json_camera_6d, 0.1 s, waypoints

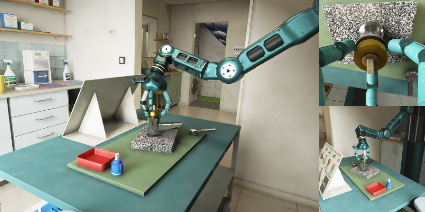R -21 22 918, -3 97 23, 69 -14 71, 57, tips 0 -37 153, 32 18 153, -31 18 152. Camera 371, 4 -97 -22
{"arm": {"position": [-0.021, 0.022, 0.918], "rotation": [-0.726, -0.177, 0.665, 0.687, -0.143, 0.713], "gripper": 0.057, "thumb": [0.000, -0.037, 0.153], "index": [0.032, 0.018, 0.153], "middle": [-0.031, 0.018, 0.152]}}

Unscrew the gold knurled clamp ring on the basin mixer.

{"arm": {"position": [-0.022, 0.023, 0.917], "rotation": [-0.326, -0.221, 0.919, 0.945, -0.045, 0.325], "gripper": 0.055, "thumb": [0.000, -0.034, 0.153], "index": [0.031, 0.018, 0.153], "middle": [-0.031, 0.018, 0.152]}}
